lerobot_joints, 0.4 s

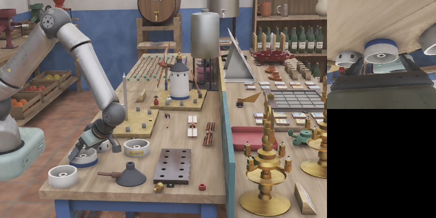R joints -3 36 -20 114 19 76 -2, 361 -34 42, -60 32 -73, -48 -88 0, 109. Torso joints 452. Base. Camera 795 -1416 647, -10 95 -31, 99 10 -3
{"j1.pos": -3.3, "j2.pos": 36.4, "j3.pos": -20.2, "j4.pos": 113.9, "j5.pos": 19.5, "j6.pos": 76.3, "j7.pos": -1.9, "grip.pos": 99, "t1.pos": 451.9, "forward.pos": 0.0, "left.pos": 0.0, "turn_left.pos": 0.0}

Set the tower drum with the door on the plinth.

{"j1.pos": -4.0, "j2.pos": 38.2, "j3.pos": -20.7, "j4.pos": 115.4, "j5.pos": 20.9, "j6.pos": 73.5, "j7.pos": -3.2, "grip.pos": 99, "t1.pos": 451.8, "forward.pos": -0.1, "left.pos": 0.0, "turn_left.pos": 0.0}
